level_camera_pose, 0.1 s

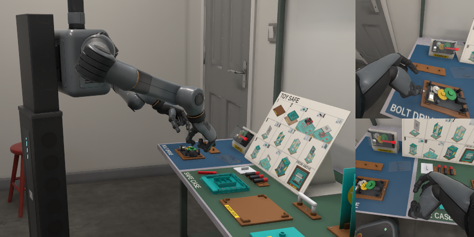R 71 419 1424, -37 84 40, 92 40 2, 12, tips 17 25 107, 26 64 109, 6 44 75, -13 40 66. L 19 422 1717, 37 83 -43, -68 -7 -73, 21, tips 17 -20 124, 26 -72 125, 6 -44 74, -13 -40 66. Base. Camera 508, 0 21 98, 100 0 0
R518605606463584540592540502012t500500500i500500500m500500500r500500500 L505605679537583457432493427021t500500500i500500500m500500500r500500500 B500500500

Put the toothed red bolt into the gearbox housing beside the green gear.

R520606603460588527592538511011t500501500i500501500 L503605683538582458433493426021m500500499r500499499
